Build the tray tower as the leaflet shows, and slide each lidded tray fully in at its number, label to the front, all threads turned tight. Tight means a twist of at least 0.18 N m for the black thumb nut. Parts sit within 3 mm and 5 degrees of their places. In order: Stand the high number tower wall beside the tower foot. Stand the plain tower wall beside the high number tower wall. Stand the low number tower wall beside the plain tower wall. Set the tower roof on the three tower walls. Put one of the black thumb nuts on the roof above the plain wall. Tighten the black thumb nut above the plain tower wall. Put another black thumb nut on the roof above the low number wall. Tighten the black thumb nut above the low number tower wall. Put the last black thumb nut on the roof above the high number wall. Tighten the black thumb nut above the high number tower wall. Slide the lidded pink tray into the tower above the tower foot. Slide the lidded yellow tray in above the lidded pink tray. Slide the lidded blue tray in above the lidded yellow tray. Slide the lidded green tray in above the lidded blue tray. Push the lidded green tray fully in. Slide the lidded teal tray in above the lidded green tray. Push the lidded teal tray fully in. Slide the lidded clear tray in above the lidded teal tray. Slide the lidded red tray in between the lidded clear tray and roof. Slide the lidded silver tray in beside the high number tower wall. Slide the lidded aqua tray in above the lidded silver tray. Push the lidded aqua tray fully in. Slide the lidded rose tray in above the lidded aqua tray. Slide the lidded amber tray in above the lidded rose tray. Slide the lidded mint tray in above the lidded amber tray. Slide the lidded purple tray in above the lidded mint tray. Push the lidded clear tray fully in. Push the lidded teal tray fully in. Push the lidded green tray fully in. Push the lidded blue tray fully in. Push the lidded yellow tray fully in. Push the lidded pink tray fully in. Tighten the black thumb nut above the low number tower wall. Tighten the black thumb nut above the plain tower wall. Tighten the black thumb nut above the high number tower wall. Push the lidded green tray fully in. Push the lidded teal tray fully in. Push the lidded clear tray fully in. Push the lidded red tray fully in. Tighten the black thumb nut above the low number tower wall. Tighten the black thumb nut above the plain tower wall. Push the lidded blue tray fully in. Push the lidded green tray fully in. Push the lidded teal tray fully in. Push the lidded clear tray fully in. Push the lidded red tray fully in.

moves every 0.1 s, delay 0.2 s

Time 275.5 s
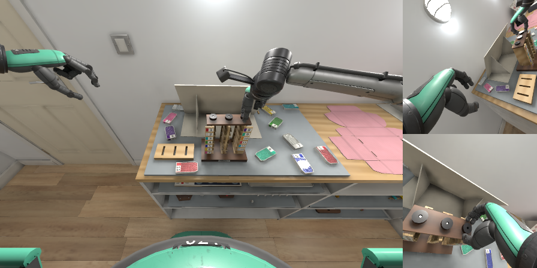C548 R537579344500600500509500600032t515523624i524570625m506570625r490540563l478540556e612531275 L412552343522594526439534428042t515482625i524424626m506424625r490460566l479461560e370533234 E500545

R501498501501450501500r500500502
R500499502501451501500r500500502l500500501e504501494
R501499501501452501500
R500499501501452501500
R500501500500450501500l501499501
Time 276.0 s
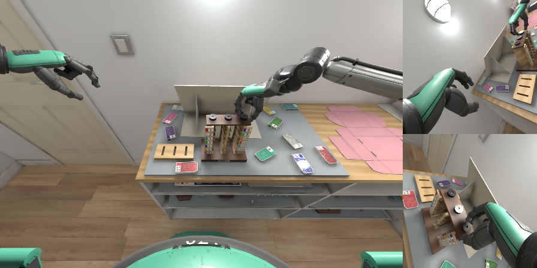C548 R537579344501600499431501572032t515523624i524570625m506570625r490540565l478540558e616533269 L412552343522594527439534428042t515482625i524424626m506424625r490460566l479461560e370533235 E500545

R500500500501447501500t500502500i500498500m500498500
R500500501501445500500t500504500i500496500m500496500e471504534
R500500501501445500500i500496500
R500500500501445500500t500504500i500495500m500501500
R500500499501449500500t500503500i500501500e462498529
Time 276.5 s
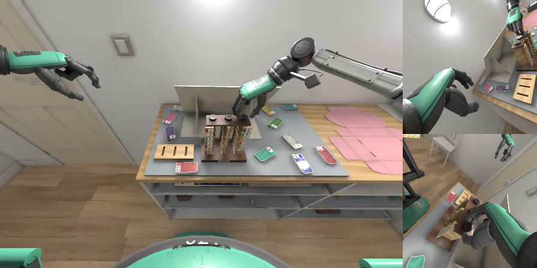C548 R538579344500600500401500486030t515524624i524569625m506569625r490540566l479539560e607537281 L412552343522594527439534428042t515482625i524424626m506424625r490460566l479461560e370533235 E500545

R500500499500468499500t500503500
R501500500500492499500t500503501
R501500500500521499500t500503500
R501500500500543499500t500504500
R501499499499553500500t500505500e540499467
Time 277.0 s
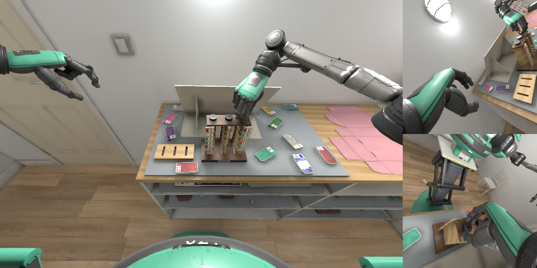C548 R538579344499600500429499430025t515530624i524569625m506570625r490540566l479539560e596537291 L412552343522594526439534428042t515482625i524424626m506424625r490460566l479461560e370533234 E500545

R501499499499555500500t500499500
R500499499500555500500t501503499i500498500m500498500r500500499
R499499500500555500500t501507497i499495499m500496499r500500497l500500498
R499499500500553501500t501510497i499494499m500494499l501500497e521490471
R499499500501549501500r500500497
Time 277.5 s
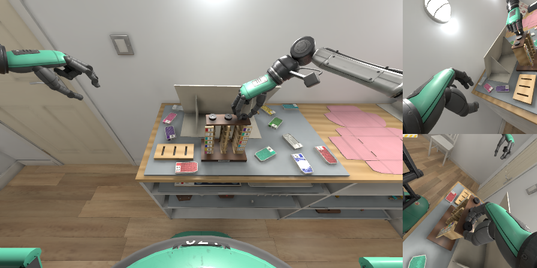C548 R538579344501600499402501519022t515532624i524569626m506570625r490540566l479539559e613535274 L412552343522594527439534428042t515482625i524424626m506424625r490460566l479461560e370533235 E500545

R499499499500547501500i499494499m500497499r500500497l501501497
R499500499499547501500t502509498m500497499r500500497
R499500500500549500500i499493499r500500497l500500498
R499500500500552500500i499493498r500500497l500500498e489493517
R499500501499555500500
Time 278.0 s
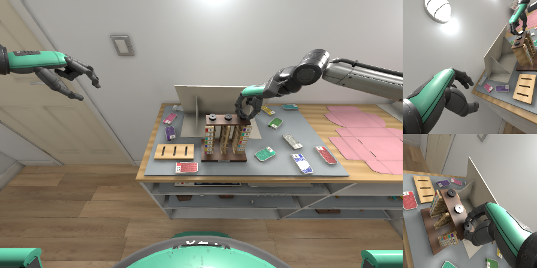C548 R537580344500600499446501584019t514534624i524568626m506567625r490540561l479540555e616532269 L412552343522594526439534428042t515482625i524424626m506424625r490460566l479461560e370533235 E500545

R499500501499555499500t503510497m500497499r500501497l500501498
R499500501500545499500
R500500501500524499500
Ri499494499r500501499l500501499
Rt503508498i499495499
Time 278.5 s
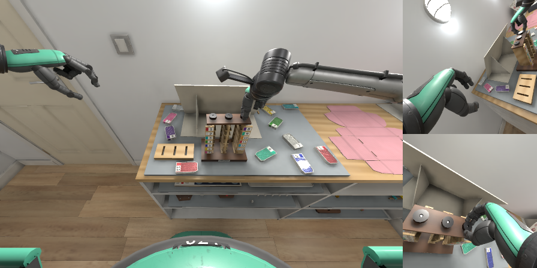C548 R537579344500600501539499592019t514534624i524568625m506567625r490541557l479540552e605529283 L412552343522594527439534428042t515482625i524424626m506424625r490460566l479461560e370533234 E500545

Rt502506498m500499500r499501499l500501499
Rr499502499
R500500500t501505499i500497499r500501500
Rt500502500i500499500r501500500
Rt501500500i500501500m500501500
R501499500t500499500i500502500m500502500r500499500
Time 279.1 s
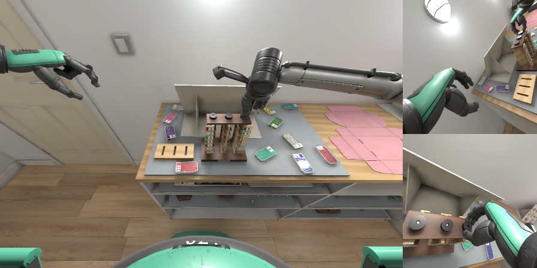C548 R537579344500600500541500591020t515533624i524568625m506567625r490543556l478542551e605529284 L412552343522594527439534428042t515482625i524424626m506424625r490460566l479461560e370533234 E500545

Rt500498500i500502500m500503500
Rt500498500i500503500m500503500
Rt500496500i500504500m500503500
Ri500502500m500501500
Rt500497499i500499500m500499500
Rt500499500
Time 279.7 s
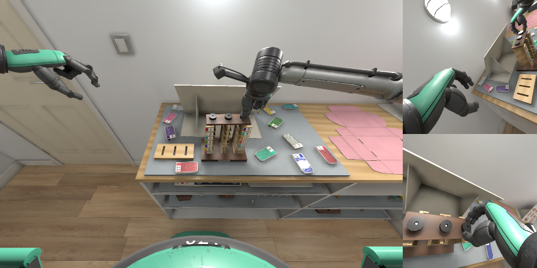C548 R537579344500600500541500591028t515529625i524572626m506571625r490542556l478542551e605529284 L412552343522594526439534428042t515482625i524424626m506424625r490460566l479461560e370533235 E500545

R500500500500495500500t500501500i500499500
R500500500500476500500t500498500r500499502l500499501e515499484
R501500500500456500500t500497500m500501500r500499504l500500503
R502499499501447501500l500500503
R502499500501446501500r500500504l500499503
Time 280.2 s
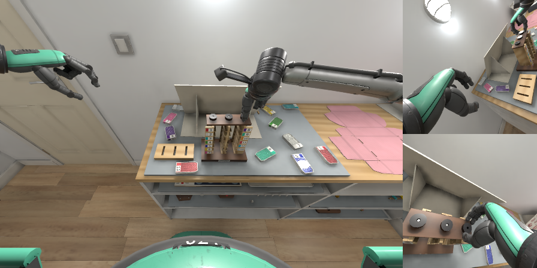C548 R537579344500600500527500596029t515527624i524571626m506570625r490541557l478542551e608529281 L412552343522594526439534428042t515482625i524424626m506424625r490460566l479461560e370533234 E500545

R502499501501448501500r500500504l500499503e514502479
R501499501501451501500r500500504l501498504
R500498501501452501500
R500501501501453501500t500499500i500499500r500500502l501499503
R501500501501451501500r500500502
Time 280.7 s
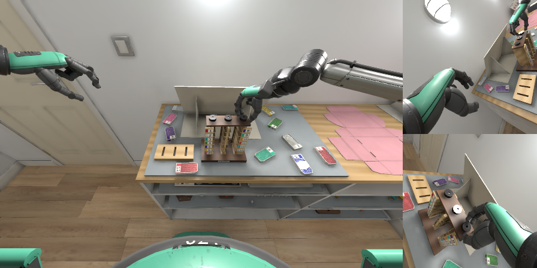C548 R537580344501600500437501578032t515524624i524571626m506571625r490540563l478540556e616532269 L412553343522594527439534428042t515482625i524424626m506424625r490460566l479461560e370533235 E500545

R501500501501448500500
R500500500501446500500t501505500i500494500m500496500e475505532
R499500500500445500500i500499500
R499500500500445500500m500496500
R500499500501445500500t500504500m500502500e460498532
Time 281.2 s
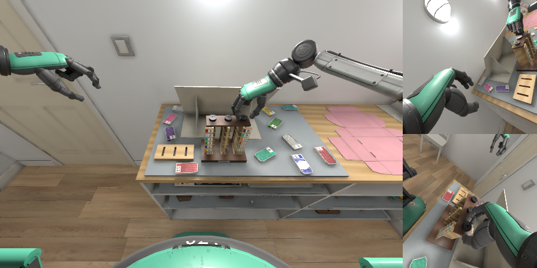C548 R538580344500600500400500496031t515524624i524570626m506570625r490540566l479539559e609536280 L412552343522594527439534428042t515482625i524424626m506424625r490460566l479461560e369533235 E500545

R501500499501457500500t500503500
R501500499500479499500t500503500
R501501499500507499500t500503500
R500500500500533499500t500503500
R501500500499549500500t500501500i499498500m500499500e538499470
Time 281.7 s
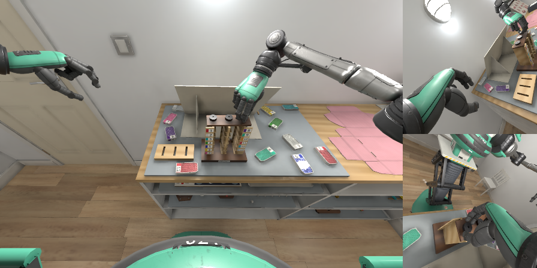C548 R538580344500600500432500427024t515531624i524570626m506570625r490540566l479539559e594536292 L412552343522594526439534428042t515482625i524424626m506424625r490460566l479461560e370533234 E500545

R501499499499554500500t500504498i499495499m500497499r500500499l500500499
R500498499500555500500t501508498i499493499m500495499r500500497l500500497
R499498500500556501500t501509497m500495498l501500497
R499499500500554501500m500494498r500500497
R500499500500551501500t501508498m500493498r500500497l501501498e516489477
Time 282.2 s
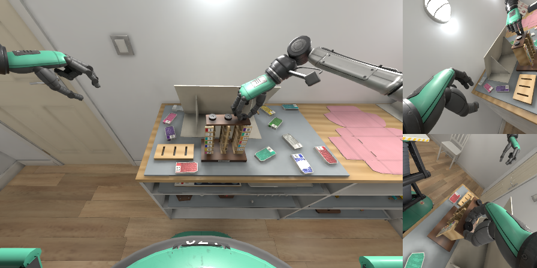C548 R538580344501600499400501498020t515533623i523567625m506570625r490540565l479539558e609535280 L412552343522594526439534428042t515482625i524424626m506424625r490460566l479461560e370533235 E500545

R500499500501548501500l500500498
R500499500500546500500r500500497l500500498
R499499500499546500500r499500497l500500498
R499500500500549500500e492501512
R500500500500553500500r500501497l500501498
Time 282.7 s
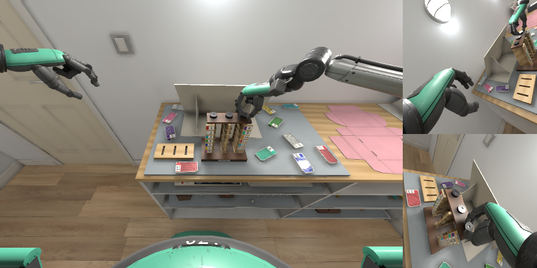C548 R537579344500600499439501579019t515534624i524566625m507569625r491540561l479539555e617531269 L412551342522594527439534428042t515482625i524424626m506424625r490460566l479461560e370533235 E500545

R500500500500555500500
R499500501500554500500t500507498m499495499
R499499501500537500500t500503499i500499499m500498499r500500501
Rt500500499i500501500m500501500r499499501l500499501
Rt500499500i500502500m500501500
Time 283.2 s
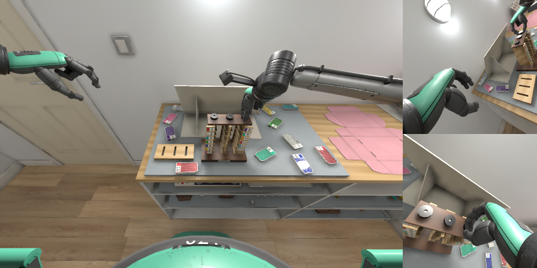C548 R537579344499600500529500596019t515534624i524566625m507568625r490541557l479540552e607531281 L412552343522594526439534428042t515482625i524424626m506424625r490460566l479461560e370533235 E500545

Rt501499500i500503500m500502500
Rt500498500i500503500m500503500
Rt500497500i500504500m500504500
Rt500496500i500502500m500502500
R500500500500501500500m500499500
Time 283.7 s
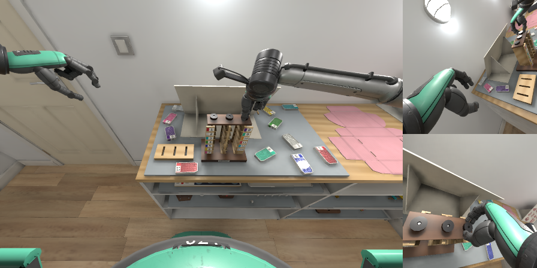C548 R537579344500600500541500591024t515531624i524569625m507571625r490540558l478539553e605531284 L412552343522594527439534428042t515482625i524424626m506424625r490460566l479461560e370533235 E500545

Rt500499500m500497500
R501499499500499500500t500497500r500500502l501500502
R501500500500481500500t500497500m500499500e512497487
R501500500500460500500t500496500r500501504l500501504
R501499500501448500500r500500504l500500503
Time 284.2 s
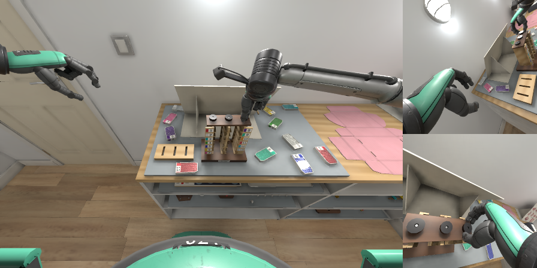C548 R537579344500600500541500591029t515527624i524571625m507571625r490540559l478539553e605531284 L412552343522594527439534428042t515482625i524424626m506424625r490460566l479461560e370533235 E500545

R502499500501446501500r500500504l500500503
R502499500501448501500r500499503
R501498501501450501500r500500502l500500502
R500498502501451501500
R500499502501452501500l501500501e496503507
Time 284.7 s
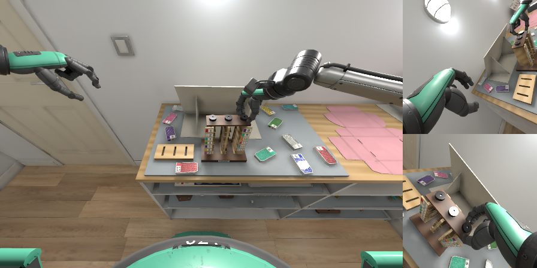C548 R537580344501600499457501591033t515523624i524571625m507571625r490540564l478539558e616533270 L412552343522594527439534428042t515482625i524424626m506424625r490460566l479461560e369533235 E500545

R500500501501452501500r500500501
R501499500501449501500
R500499500501446501500t500503500i500497500m500496500
R500500500501445501500t500504500i500496500m500495500e470504534
R499500500501445500500i500496500
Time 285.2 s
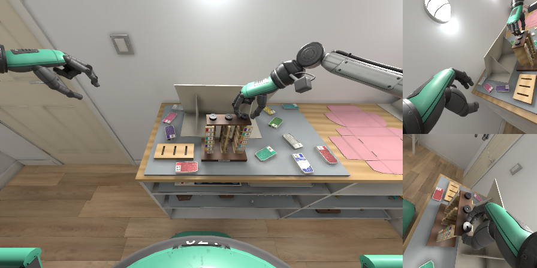C548 R538579344501600500402501522033t515523624i524571625m507571625r490540566l479539559e612535275 L412551343522594527439534428042t515482625i524424626m506424625r490460566l479461560e370533234 E500545

R500500500501445499500t500503500i500496500
R500501500500452499500t500503500i500501500m500501500e462498528
R500501500500473499500m500501500
R501500500500498499500t500503500
R502500499500526499500t500503500
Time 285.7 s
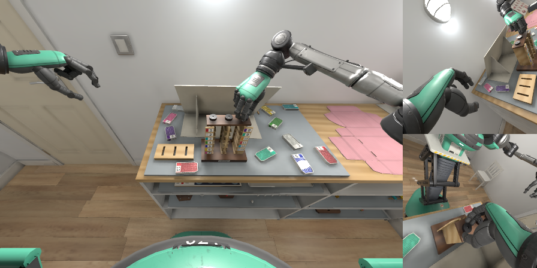C548 R538579344499600500428499431024t515528624i524566625m507566625r490540566l479539559e594537292 L412552343522594526439534428042t515482625i524424626m506424625r490460566l479461560e370533234 E500545

R501499499500546500500t500503500e536502473
R501499499499553500500t500501500i500499500m500498500
R500499499499555500500t501505499i500497500m500496499r500500498l500500499e536496465
R499500500500556500500t501509497i499495499m499494498r500500497l500500497
R499500500500555501500i499495499
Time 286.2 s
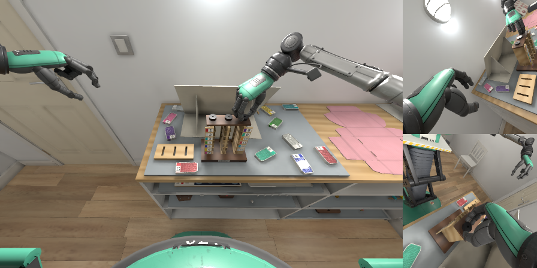C548 R538579344501600500404501472023t515530624i524568625m507568626r490540566l479539559e604537284 L412552343522594526439534428042t515482625i524424626m506424625r490460566l479461560e369533235 E500545

R499499499500551501500t502510498i499494499m500495499r500500497
R499499499501548501500r500500497l501501498e513490480
R499499500500548501500t502509498l501501498
R499500500500548501500r500500497l501501498
R499501500499549500500l500500498
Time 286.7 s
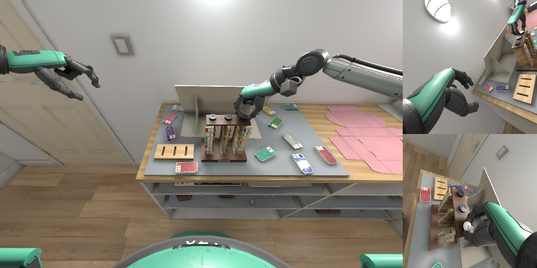C548 R537580344501600500423501564019t515532624i524567625m506565625r490540562l479540556e616534270 L412552343522594526439534428042t515482625i524424626m506424625r490460566l479461560e370533235 E500545

R498500500499552500500r500501497l500500498
R498500500499555500500e478492530
R499500500499555499500r500501498l500501498
R499500500500541499500
R500500500500520499500
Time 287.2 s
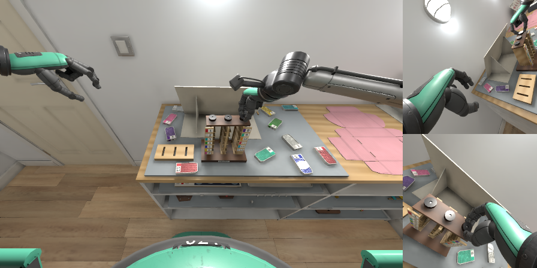C548 R537580344499600500505500600019t515532624i524566626m507564625r490541558l479541553e611531276 L412552343522594527439534428042t515482625i524424626m506424625r490460566l479461560e370533235 E500545

Rr500501499l500501499
hold
hold
Rr499501499
hold
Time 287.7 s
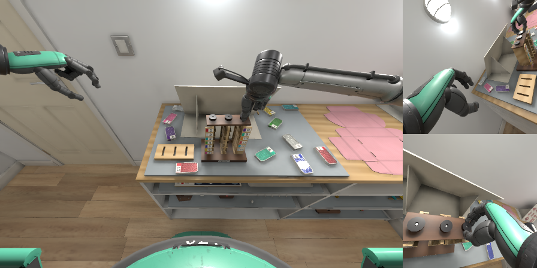C548 R537579344499600501542500591019t515532624i524566626m507564625r490542557l478542551e605530284 L412552343522594527439534428042t515482625i524424626m506424625r490460566l479461560e370533235 E500545

Rt501505498i500497499m500498499r500501500
Rt501500500i500500501m500499500r501499501
R500500500t500499500i500501500m500501500
Rt500499500i500502500m500502500
Rt500498500i500503499m500503500
Rt500498500i500503500m500504500
Rt500494500i500504500m500505500r500499502l501498502
Ri500502500r499501504l500499503
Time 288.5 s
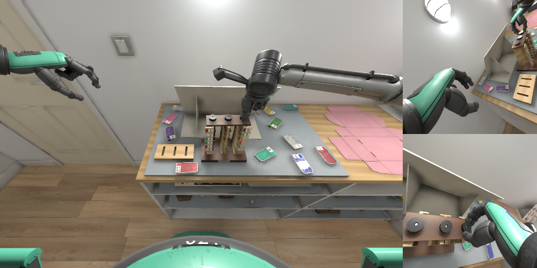C548 R537579344500600500542500591023t515529624i524568626m507566625r491541557l478542551e605530284 L412552343522594527439534428042t515482625i524424626m506424625r490460566l479461560e370533235 E500545

Rr499499506l501498506
Ri500499500r500499504l500499504
R500499500500488500500r500500502
R501499501500466500500r500500502l500500502
R502500500500451500500e529503467
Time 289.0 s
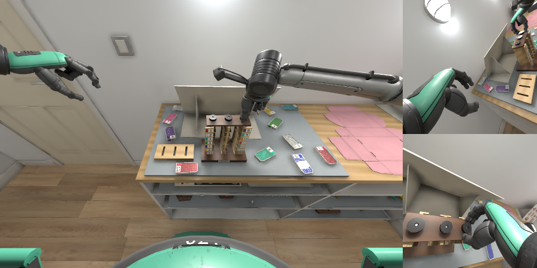C548 R537580344500600500542500591033t515523624i524571625m507571625r490540562l479540556e605530284 L412552343522594527439534428042t515482625i524424626m506424625r490460566l479461560e370533235 E500545

R502499499501446500500r500500502
R501499500501447501500r500500502l500500501
R501498501501450501500
R501499501501452501500e503502495
R501498502501452501500l501499501
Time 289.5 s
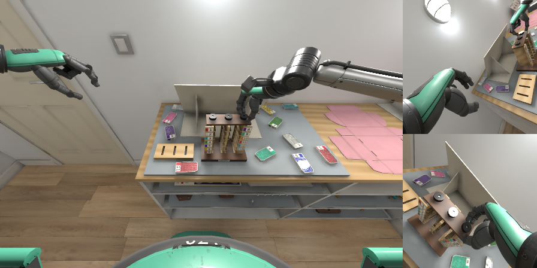C548 R537579344501600499462501593033t515523624i524570626m507571625r490540565l478540558e615531271 L412551343522594527439534428042t515482625i524424626m506424625r490460566l479461560e369533235 E500545

R500499501501452501500
R500499500501450501500
R500500500500447501500t500502500i500497500m500498500
R500500501500445500500t500504500i500494500m500495500e472504532
R500500500501445500500t500504500
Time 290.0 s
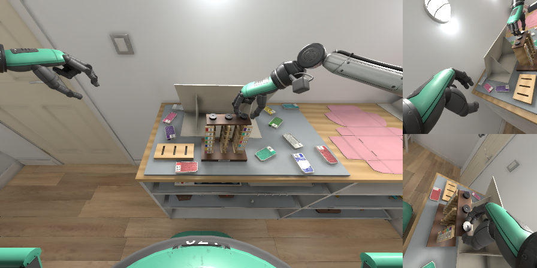C548 R538579344500600500402500518033t515523624i524571626m507571625r490540566l479539560e611535277 L412551342522594527439534428042t515482625i524424626m506424625r490460566l479461560e370533235 E500545

R500500500501445500500t500504500i500499500m500495500
R500502499500448500500t500504500m500495500e460499531
R500500500500466500500m499500500
R501500500500489499500t500504500
R502500499500518499500t500502499i499496499m500497499
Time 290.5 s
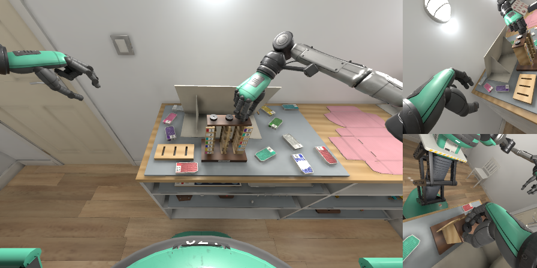C548 R538580344499600500425499434023t515528624i524567626m507566626r490540566l479539560e595536292 L412552343522594526439534428042t515482625i524424626m506424625r490460566l479461560e370533234 E500545

R501499499500541499500t500505498i499494499m500493498r500500498l500501498
R502499499500553500500t501509497i499493498m500491497r500500497l500500497e540499468
R501499500500555500500
R501499500500556501500r500500497l501500497
R500499500500556501500r500500497
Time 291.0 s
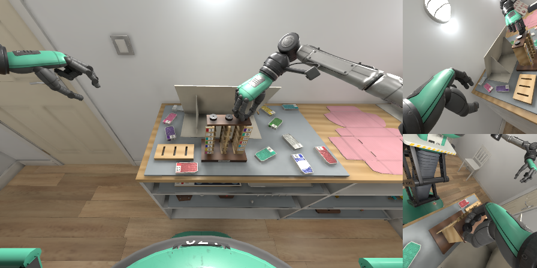C548 R538580344501600500406501466020t514530624i524564625m506565626r490540564l479539558e603536285 L412552343522594526439534428042t515482625i524424626m506424625r490460566l479461560e370533235 E500545

R500499500500553501500l501501498e521490471
R500499500500550501500r500500497l500500498
R499499500500547501500
R499499499500546500500r500501497l500500498
R499499500500547500500
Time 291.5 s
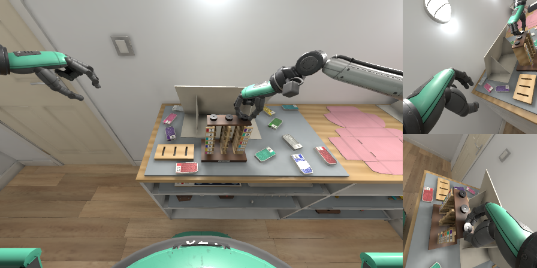C548 R538580344501600499420501560019t515530624i524564625m506565625r490540560l479540554e616533270 L412552343522594527439534428042t515482625i524424626m506424625r490460566l479461560e370533235 E500545

R499499500500550500500e489492516
R499499500500553500500r499501498l500501499
R499499500500555500500
R499499500500549500500
R499499500500528500500
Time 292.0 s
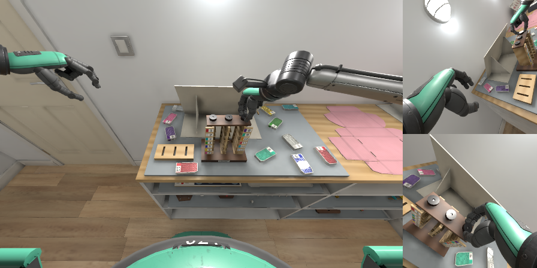C548 R537580344500600500497500600019t515530624i524564625m506565625r490541557l479540552e612530275 L412552343522594526439534428042t515482625i524424626m506424625r490460566l479461560e370533235 E500545

Ri499497500r500502499l500501499
R501499499499501500500
hold
hold
Rt500508498m500494498
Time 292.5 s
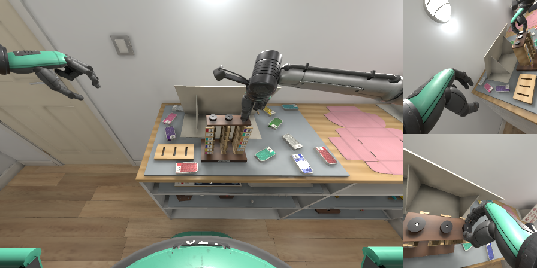C548 R537580344500600500541500591019t515530624i524564625m506565625r490543556l478542551e605529283 L412552343522594527439534428042t515482625i524424626m506424625r490460566l479461560e370533234 E500545

Rt500503499i500499499m500498499
Rt500499500i500501500m500501500
Rt500499500
Rt500498500i500502500m500502500
Rt500498500i500503500m500502500
Rt500496500i500505500m500504500
Rr500500501
Rt500497500i500503500r500499502l500499501
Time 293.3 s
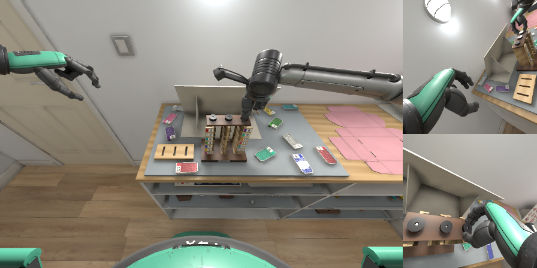C548 R537579344500600500541500591025t515527624i524566625m506567625r490543556l478542551e605529283 L412552343522594526439534428042t515482625i524424626m506424625r490460566l479461560e370533235 E500545

Rr500498506l501498505
R500500500500499500500r500499504l500499504
R500500500500484500500r500498506l501499506e511499489
R500500500500463500500r500499505
R502499500501452500500l501499504
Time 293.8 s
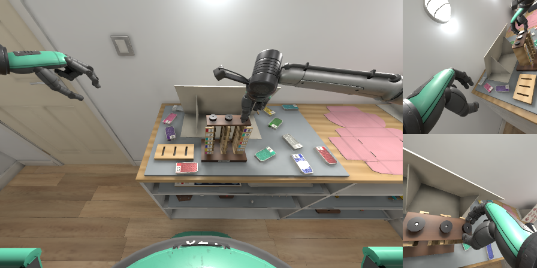C548 R537580344500600500541500591032t515524624i524571625m506570625r490541560l478540554e605529283 L412552343522594527439534428042t515482625i524424626m506424625r490460566l479461560e370533235 E500545

R502499500501449501500l500500502e524503469
R502499500501450501500t500499501r500500501l500500501
R501498501501452501500
R500500501501453501500
R500499501501454501500
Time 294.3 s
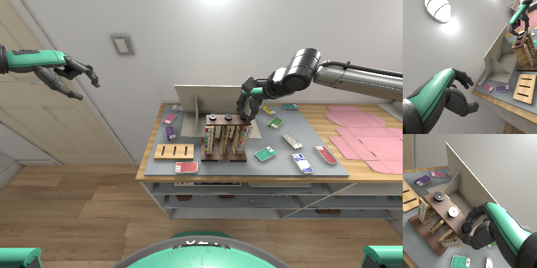C548 R537579344500600499462501593032t515523624i524571625m506570625r490540565l478539559e615530270 L412552343522594527439534428042t515482625i524424626m506424625r490460566l479461560e369533235 E500545

R501500501501453501500
R501499501501451501500
R500500500501450500500e481504526
R500500500501449500500
R499499500501458501500
